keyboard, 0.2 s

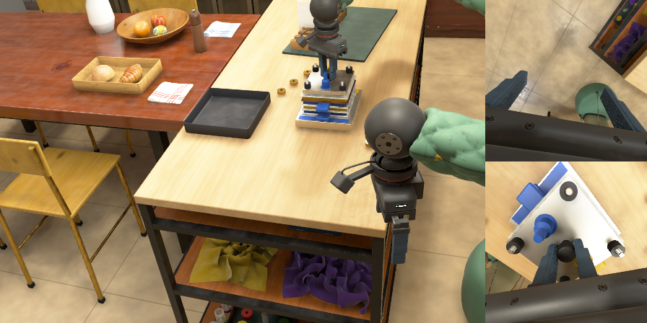R 157 790 1434, 0 100 0, -65 0 76, 25. L 165 666 648, 0 100 0, 0 0 100, 110. Base. Camera 927, -8 60 80, 99 13 0

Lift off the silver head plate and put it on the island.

R> d1 r16 x25
